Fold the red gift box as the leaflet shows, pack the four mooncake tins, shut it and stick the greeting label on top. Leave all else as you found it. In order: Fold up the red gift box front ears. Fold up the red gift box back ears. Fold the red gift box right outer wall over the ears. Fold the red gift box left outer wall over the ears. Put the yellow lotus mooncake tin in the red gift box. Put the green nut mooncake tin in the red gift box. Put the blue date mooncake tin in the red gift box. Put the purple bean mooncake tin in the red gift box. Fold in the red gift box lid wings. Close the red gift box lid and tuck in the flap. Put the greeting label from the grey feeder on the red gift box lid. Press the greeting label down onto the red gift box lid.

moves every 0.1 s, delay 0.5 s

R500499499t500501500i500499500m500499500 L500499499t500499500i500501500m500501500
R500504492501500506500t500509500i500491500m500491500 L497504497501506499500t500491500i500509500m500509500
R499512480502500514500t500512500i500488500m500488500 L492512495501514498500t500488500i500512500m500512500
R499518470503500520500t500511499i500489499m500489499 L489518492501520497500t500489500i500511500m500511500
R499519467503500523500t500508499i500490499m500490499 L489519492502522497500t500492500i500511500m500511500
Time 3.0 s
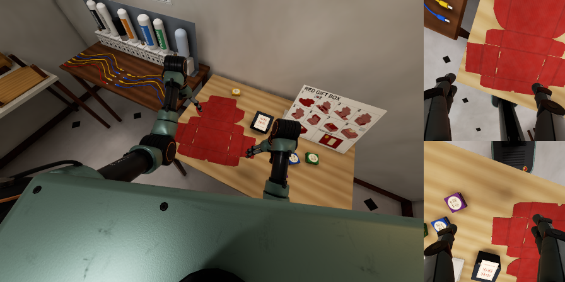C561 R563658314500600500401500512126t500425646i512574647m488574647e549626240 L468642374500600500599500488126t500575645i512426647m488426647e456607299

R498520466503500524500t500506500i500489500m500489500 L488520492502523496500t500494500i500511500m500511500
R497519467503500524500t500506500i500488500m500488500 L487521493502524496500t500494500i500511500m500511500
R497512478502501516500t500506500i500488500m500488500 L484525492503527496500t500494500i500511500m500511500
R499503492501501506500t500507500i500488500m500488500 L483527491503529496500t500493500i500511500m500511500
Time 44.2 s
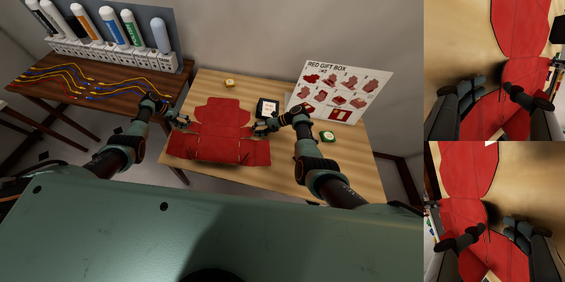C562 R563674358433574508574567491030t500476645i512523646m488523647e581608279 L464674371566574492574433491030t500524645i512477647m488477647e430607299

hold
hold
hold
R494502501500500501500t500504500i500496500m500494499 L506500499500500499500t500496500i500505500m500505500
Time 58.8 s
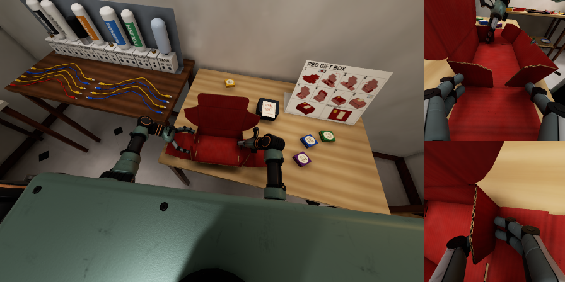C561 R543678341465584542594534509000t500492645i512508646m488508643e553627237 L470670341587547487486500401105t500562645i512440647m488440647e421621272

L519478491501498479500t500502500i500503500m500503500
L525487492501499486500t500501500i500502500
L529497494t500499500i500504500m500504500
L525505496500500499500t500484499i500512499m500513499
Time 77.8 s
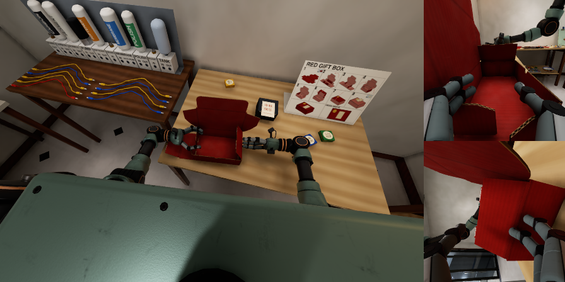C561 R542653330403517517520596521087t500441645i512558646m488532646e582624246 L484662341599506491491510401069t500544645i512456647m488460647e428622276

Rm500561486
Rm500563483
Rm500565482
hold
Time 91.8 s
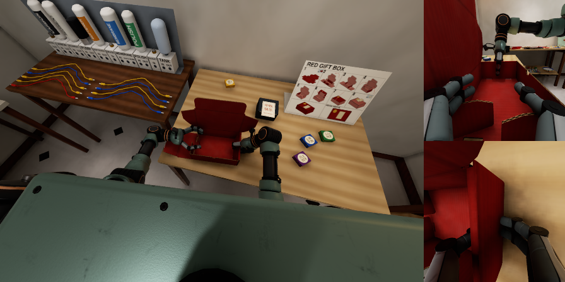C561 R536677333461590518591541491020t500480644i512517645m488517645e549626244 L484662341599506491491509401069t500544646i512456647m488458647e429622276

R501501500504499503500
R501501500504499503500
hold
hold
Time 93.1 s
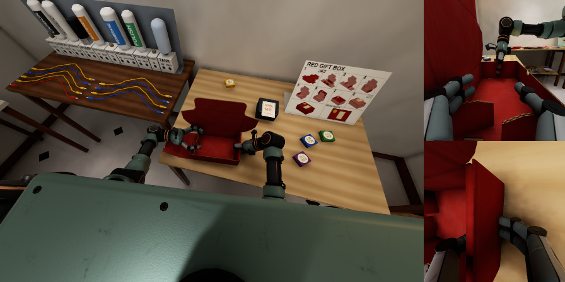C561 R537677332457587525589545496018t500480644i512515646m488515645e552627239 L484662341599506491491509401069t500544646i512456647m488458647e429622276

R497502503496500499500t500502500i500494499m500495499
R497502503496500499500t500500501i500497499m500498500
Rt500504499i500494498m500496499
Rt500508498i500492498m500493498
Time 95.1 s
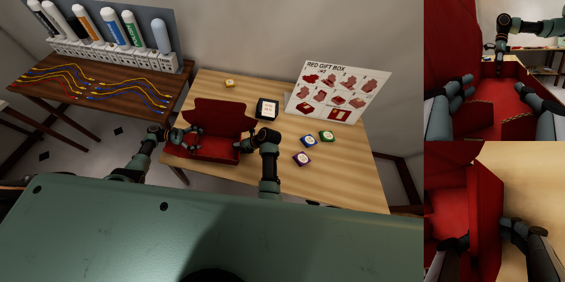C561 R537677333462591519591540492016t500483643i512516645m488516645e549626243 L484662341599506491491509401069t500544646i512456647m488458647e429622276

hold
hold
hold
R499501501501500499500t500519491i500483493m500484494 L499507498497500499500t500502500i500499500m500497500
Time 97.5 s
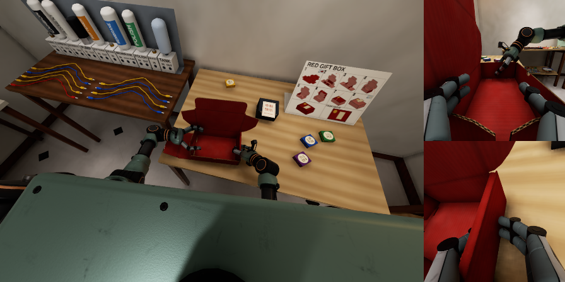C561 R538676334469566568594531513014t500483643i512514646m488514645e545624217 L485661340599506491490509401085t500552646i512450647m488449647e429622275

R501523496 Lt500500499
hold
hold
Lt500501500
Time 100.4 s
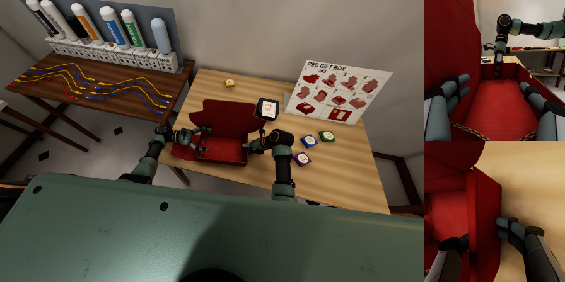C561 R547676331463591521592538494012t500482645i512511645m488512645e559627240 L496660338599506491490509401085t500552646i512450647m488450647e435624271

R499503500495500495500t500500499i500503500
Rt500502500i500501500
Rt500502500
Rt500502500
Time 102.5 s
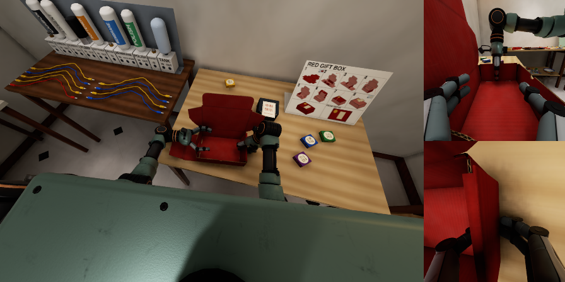C561 R545678331476597506596524489024t500476646i512520647m488515646e550625249 L496660338599506491490509401085t500552646i512450647m488450647e435624271

R502498499503500506500t500529484i500480491m500475487
R502498499503500507500t500526486i500481492m500475488
R501498499504499507500i500482492m500476488
R501498499503499506500
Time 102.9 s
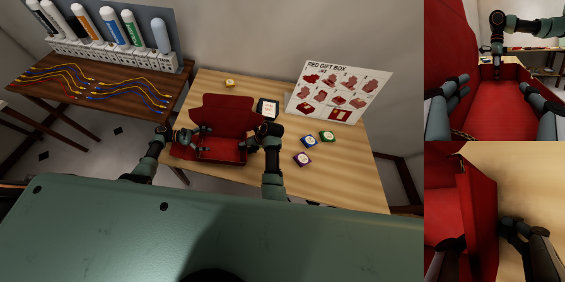C561 R546678331472596507595529490018t500479645i512517646m488512647e554626247 L496660338599506491490509401085t500552646i512450647m488450647e435624271

R501498498502500505500 Lt500500499
R500498499
hold
hold
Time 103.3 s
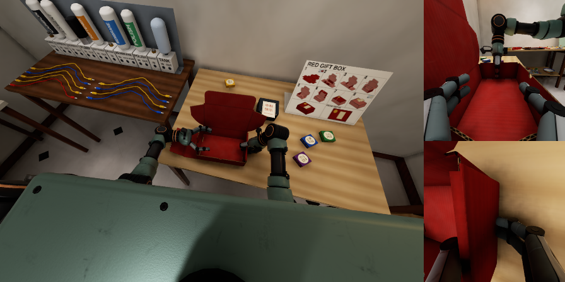C561 R547678331464593511592537491006t500487643i512510644m488509645e559626245 L496660338599506491490509401085t500552646i512450647m488450647e435624271

Lt500499500
hold
R500496499
R499495500
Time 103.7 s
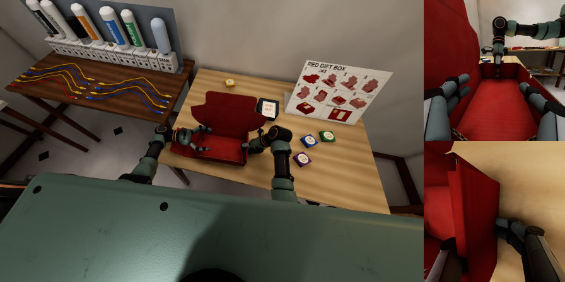C561 R547678331461591512591540492006t500486643i512510644m488509645e560627244 L496660338599506491490509401085t500552645i512450647m488449647e434624270

hold
hold
hold
R500499498507499502500t500522489i500483492m500479490 Lt500500501
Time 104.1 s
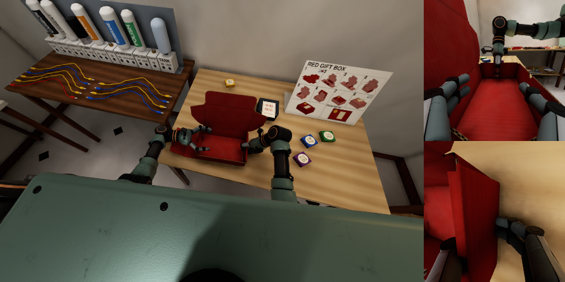C561 R547678331461591512591540492006t500486643i512510644m488509645e560627245 L496660338599507491490509401085t500552645i512450647m488449647e434624270

R499500497513499500500t500518492i500486494m500482492
R499499496516500499500t500515493i500488495m500485493
R499499497517500499500t500512495i500489496m500486495
R499499497518500498500t500511495i500490496m500488495
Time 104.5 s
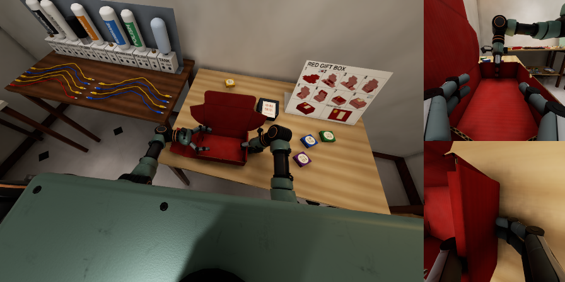C561 R547677331461591512591540492006t500486643i512510644m488509645e560627245 L496660338599507491490509401085t500552645i512450647m488449647e435624270

R499500498520500497500t500510496i500491496
R499500498520500497500t500509497
R499500498521500497500t500508497i500492496
R500500498521500498500 Lm500499500
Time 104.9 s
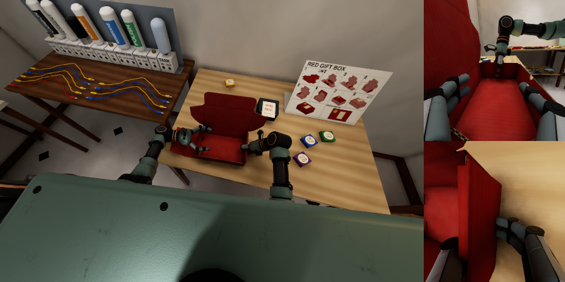C561 R547677331465590527593537498006t500486644i512511644m488509645e558627238 L496660338599507491490510401085t500552646i512450647m488449647e434624270

R500501498520499499500t500507497m500488495
R501504497517498500500i500493497 Lt500500499m500499499
R502506497513498500500t500506498
R502511496509498501500
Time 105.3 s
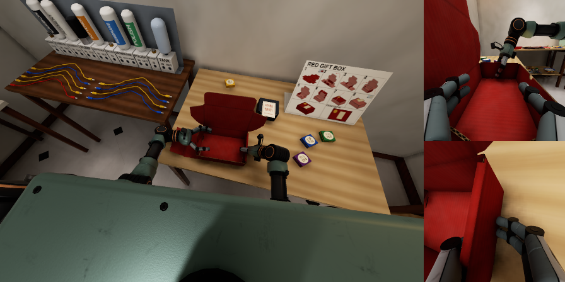C561 R547677331472581552595530506007t500486644i512511645m488509645e553627222 L496660338599507491490510401085t500552646i512450647m488449647e435624271

R502514496506497501500
R502518495t500509497i500495499m500491497
R502521495
R502521495 Lt500501501
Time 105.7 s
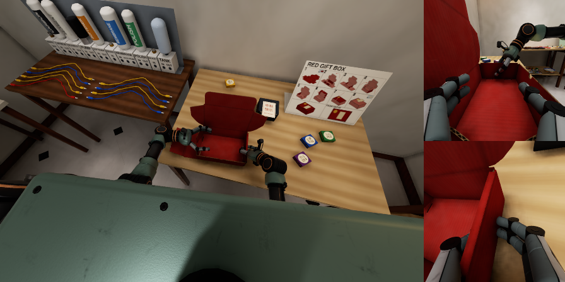C561 R547676332475571566596525510007t500486644i512511644m488510646e551625216 L496660338599506491491509401085t500551646i512450647m488449646e435624271

Lm500501501
R501521496
hold
R501521495
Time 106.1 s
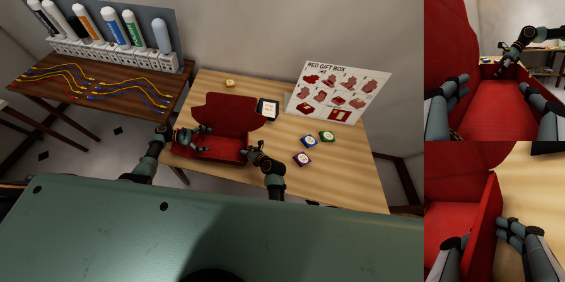C561 R548676333476569569596525509007t500486644i512510644m488509645e552625216 L496660339599506491490509401085t500551645i512450647m488448646e436624272

hold
Lt500500499
hold
R501520496t500507497i500498499m500494498 Lm500501500
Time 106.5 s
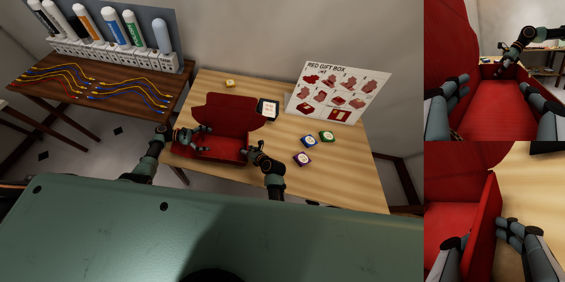C561 R549677333477569569597525508006t500485644i512509644m488508645e552625216 L497660339599506491490509401086t500552646i512450647m488449647e436624273

R500515496503495501500t500502499i500499499m500498499
R500510497503497501500t500499500i500501500m500501500
R499504499503498501500t500499500i500502500m500502500
R500499499502499500500t500498500i500504500m500504500
R500497499t500497500i500505500m500504500 Lt500499500
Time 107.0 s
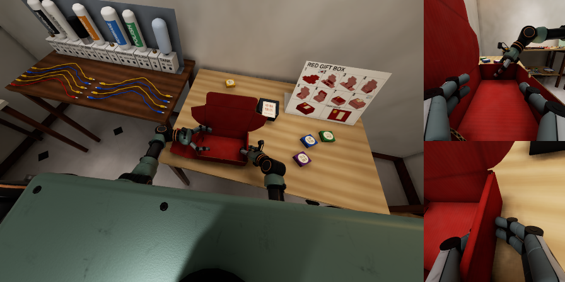C561 R549676333477569569597525508007t500485644i512509644m488508645e552625216 L497660339599506491490509401086t500552645i512450647m488449647e436624272

R500497498502499501500t500487501i500514502m500517501
R501497497t500485501i500514502
R501496497t500492501i500511502
R501495498t500499500i500506501
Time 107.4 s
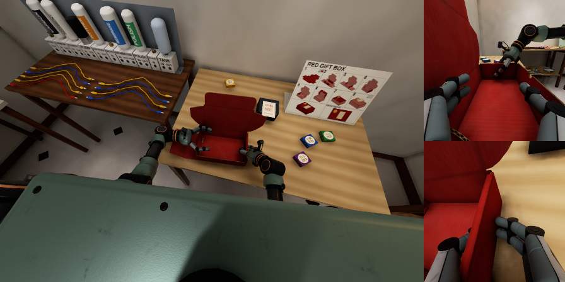C561 R547676332478570568597524506011t500482644i512511644m488511645e549625215 L496660338599507491490509401086t500552645i512450647m488450647e435624271

R500492498
R501484497t500501500
R501475496
R501472495
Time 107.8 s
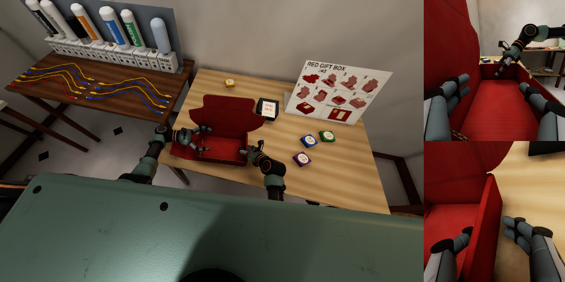C561 R547675332477569569597525507039t500469645i512525646m488526646e550624213 L496660338599506491490509401085t500552645i512450647m488450647e435624271

R501471496500499500500i500501500
R502466498502494500500
R500462498504486499500
R493473493506474498500
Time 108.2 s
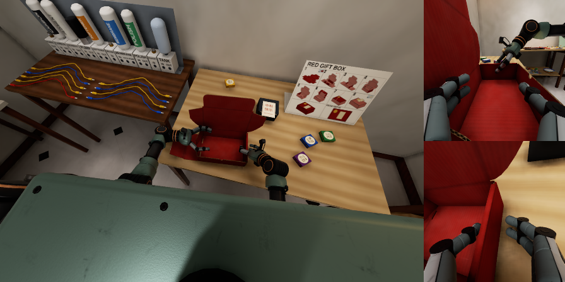C561 R548668331477569569597525508040t500471645i512527646m488528646e549624212 L496660338599506491490509401085t500552645i512450647m488450647e435624271

R484491486507464498500
R478502482509459498500
R474507480510459498500
R472509479509459498500
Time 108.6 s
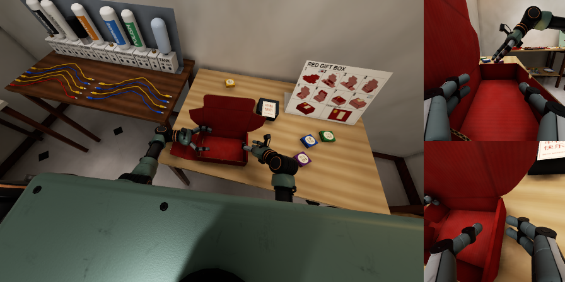C561 R548656330473568568596524514040t500471645i512528646m488528646e551624211 L496660338599506491490509401085t500552645i512450647m488450647e435624271

R471509479509458498500
R472509480509458497500
R473508481509460498500
R483504488506475499500
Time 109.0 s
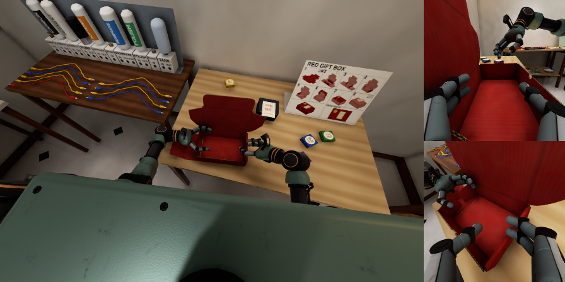C561 R538653323440562550572515568040t500471645i512528646m488528646e568625214 L496660338599506491490509401085t500552645i512450647m488450647e434624271

R493501495
hold
hold
hold
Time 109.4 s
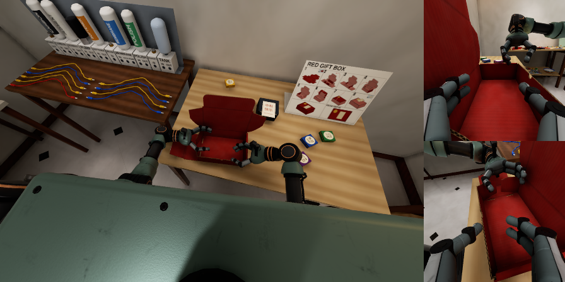C561 R527656314422560520527503596040t500471645i512528646m488528646e566627222 L496660338599506491490509401085t500552645i512450647m488450647e435624271

hold
R500501499
R500502499
R501501499
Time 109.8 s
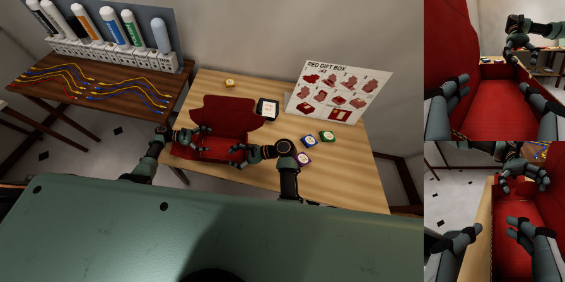C561 R524657312420560510512500599040t500471645i512528646m488528646e562627227 L496660338599506491490509401085t500552645i512450647m488450647e435624271

hold
hold
hold
R499507499t500504500i500496500m500496500
R498514499
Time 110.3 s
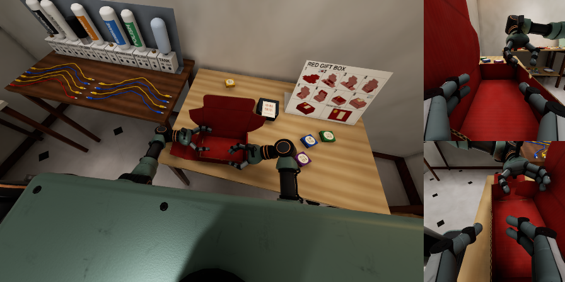C561 R524658312421560510512500599040t500471645i512528646m488528646e562627227 L496660338599506491490509401085t500552645i512450647m488450647e435624271

R498518499500501500500t500504500i500496500
R498516499t500504500i500496500m500496500
R499513499t500504500i500496500
R499507499t500504500i500496500m500496500
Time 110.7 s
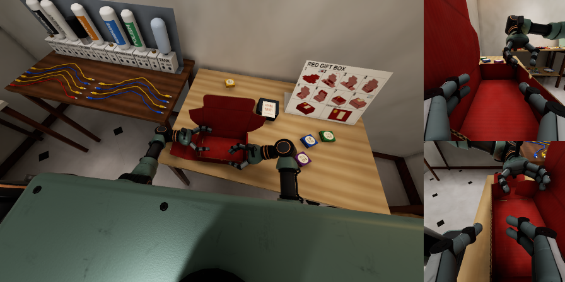C561 R524659312421560510512500599038t500472645i512527646m488527646e562627227 L496660338599506491490509401085t500552645i512450647m488450647e435624271

R500503499t500504500i500496500m500496500
Rt500504500i500496500
Rt500504500i500496500m500496500
Rt500504500i500496500
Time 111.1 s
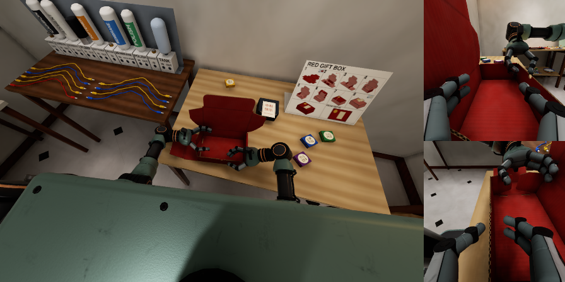C561 R524666312421560511513500599028t500477645i512522646m488522646e561627227 L496660338599506491490509401085t500552645i512450647m488450647e435624271

Rt500504500i500496500m500496500
Rt500504500i500496500m500496500
R500500500t500504500i500496500
Rt500504500i500496500m500496500
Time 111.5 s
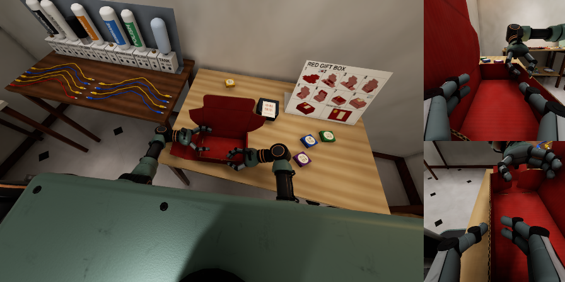C561 R524667312421560511513500599019t500482645i512517646m488518646e560627227 L496660338599506491490509401085t500552645i512450647m488450647e435624271

Rt500499500i500496500m500496500
Ri500496500
Ri500496500m500496500
Ri500496500m500496500
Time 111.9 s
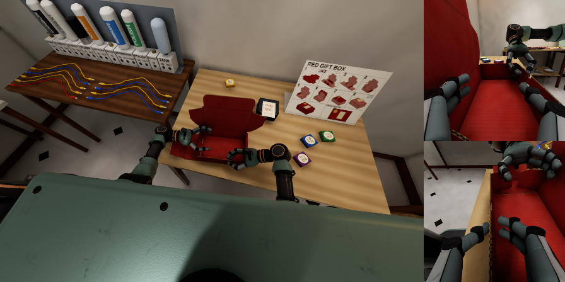C561 R524667312421560511513500599010t500486645i512513646m488514646e560627227 L496660338599506491490509401085t500552645i512450647m488450647e435624271

R500501499i500496500m500496500
Rm500496500
R500501499t500502500i500499500m500499500
Rt500507498i500496498m500497498
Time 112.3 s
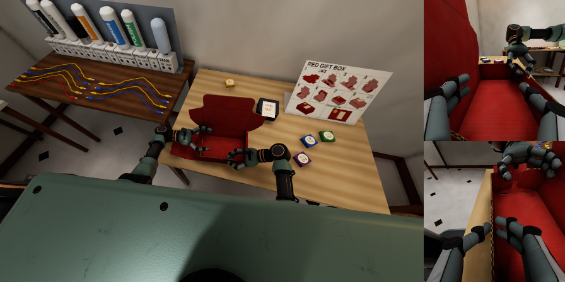C561 R524667312421560511513500599006t500486645i512508646m488510646e560627227 L496660338599506491490509401085t500552645i512450647m488450647e435624271

Rt500512495i500492496m500493496
Rt500514493i500490494m500490495
Ri500490495
Rt500513494i500489495m500490496
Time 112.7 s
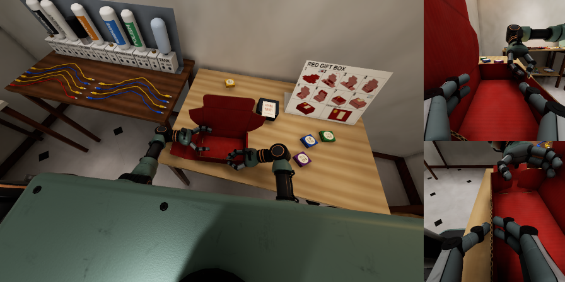C561 R524668312421560511513500599003t500485645i512505647m488506646e560627227 L496660338599506491490509401085t500552645i512450647m488450647e435624271

hold
R500498498
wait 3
L494487500t500509500i500491500m500491500
L485476501t500510500i500490500m500490500
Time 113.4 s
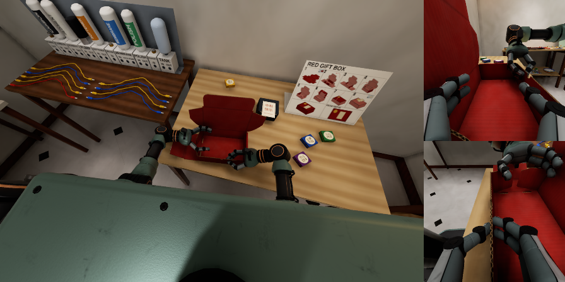C561 R524668312421560511513500599000t500489644i512504645m488505645e560627227 L496660338599506491490509401085t500552645i512450647m488450647e435624271

L472479501t500508500
L463489501500500501500
L462494497500501503500
L466493491500501505500
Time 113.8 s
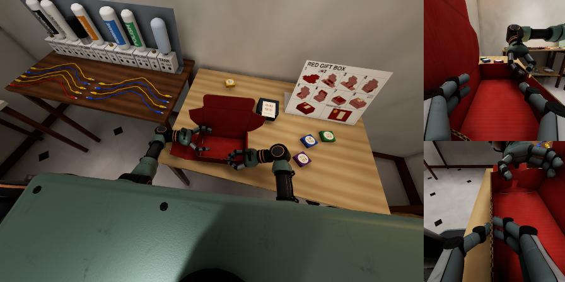C561 R523668312421560511513500599000t500489644i512504646m488505645e560627227 L496660338599506491490509401086t500552645i512449647m488449647e435624271

L469492485500502507500
L472492483500502509500
L476495487500502509500
L480500492499502510500
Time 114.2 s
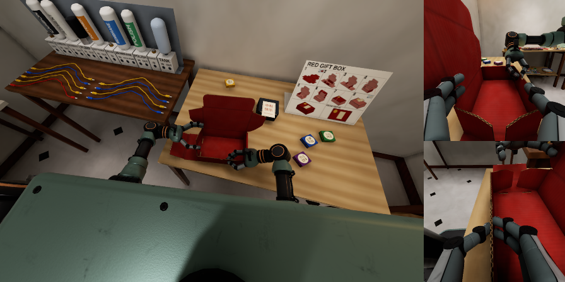C561 R524668312421560511513500599000t500489644i512504646m488505645e560627227 L483653339599508491490509401104t500561645i512440647m488440647e426623269

L485505500499503510500
L489511507500503510500
L495516514500502509500
L499520519499502509500
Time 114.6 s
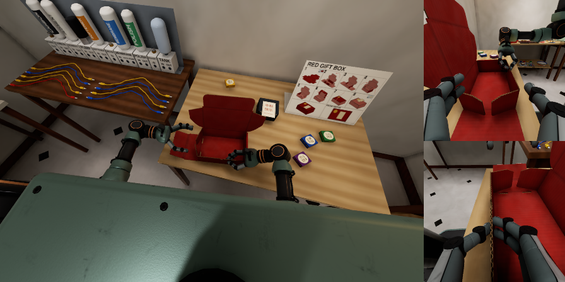C561 R524668312421560511513500599000t500489644i512504646m488505645e561627227 L470650333597519488487507401104t500561645i512440647m488440647e414621263

L500522522500502510500
L501523523500502510500
L505524518500502508500
L510523511500502506500
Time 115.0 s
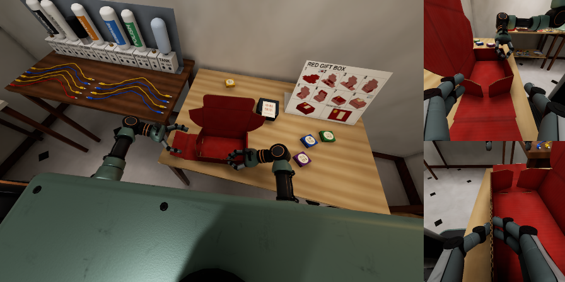C561 R524668312421560511513500599000t500489644i512504646m488504645e561627227 L464655335593535484482504402104t500561645i512440647m488440647e411619267

L516516501500500503500
L522508495500499500500
L522504487500496499500
L521502483500493500500
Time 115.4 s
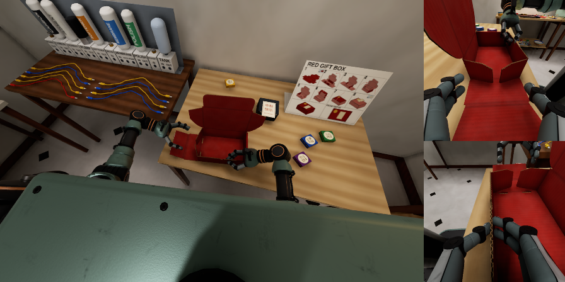C561 R524668312421560511513500599000t500489644i512504646m488505645e561627227 L464664344587545482479501402104t500561645i512440647m488440647e417618276

L521500483500493500500
L523499487
L526500491
L528500493
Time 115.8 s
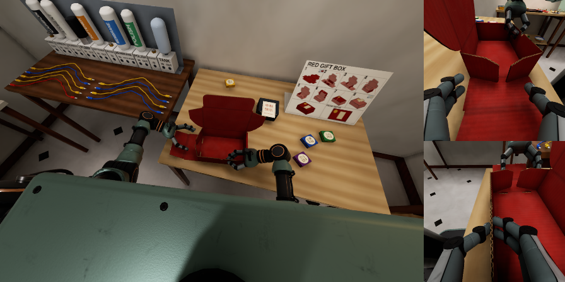C561 R524668312421560511513500599000t500489644i512504646m488505645e560627226 L472671343587547482480500402104t500561645i512440647m488440647e424619278

L530500494
L531499495
L529499495
L522499496
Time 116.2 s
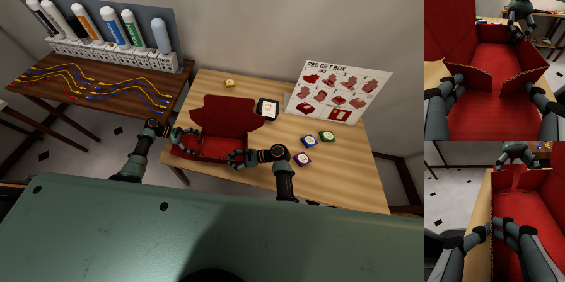C561 R524668312421560511513500599000t500489644i512504646m488504645e561627227 L482672338587547488486500401105t500561645i512439647m488440647e428623269

L501499500t500502500
L479497503
L466497505
L464497505i500499499
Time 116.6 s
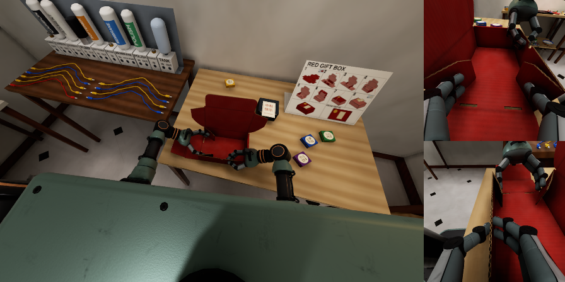C561 R524668312421560511513500599000t500489644i512504646m488504645e561627227 L492672337587547488486500401103t500560645i512440647m488440647e434625267

L466496505
L469496504
L481497502
L494499500t500499500
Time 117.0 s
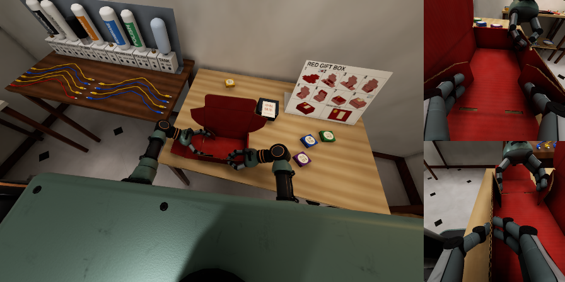C561 R523668312421560511513500599000t500489644i512504646m488504645e560627227 L488671337587547488486500401104t500561646i512440647m488440647e432624267

Li500500501
hold
hold
L500499499
